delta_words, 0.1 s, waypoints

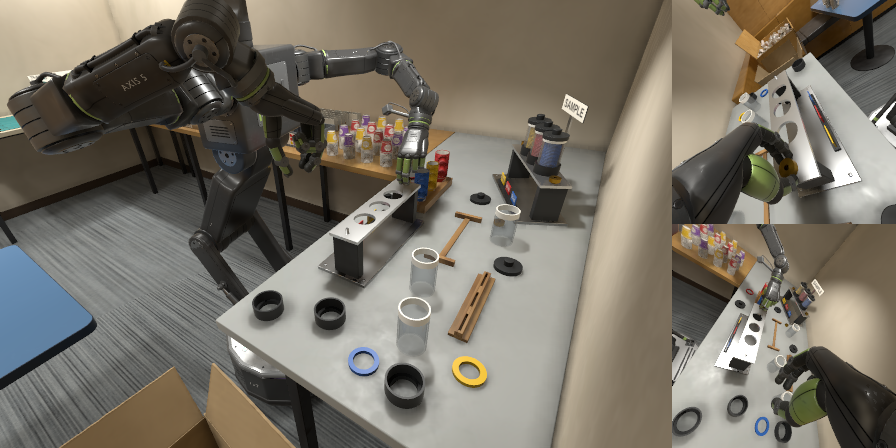R -75 210 525, -1 100 0, 80 0 60, 18, tips 15 30 124, 24 63 125, 6 63 125, -10 40 66, -21 39 60. L 181 424 922, 0 100 0, 41 0 91, 22, tips 17 -28 125, 24 -65 125, 6 -65 125, -10 -42 56, -22 -42 51. Base. Camera 573, -3 53 85, 100 6 0

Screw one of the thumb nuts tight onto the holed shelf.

R near 1 tipaway 0 close 1t500500500i500500500m500500500r500500500l500500500 L left 1 near 2 cw 47 close 14t498479494i498509497m500508497r501501500l501501501 B500500500
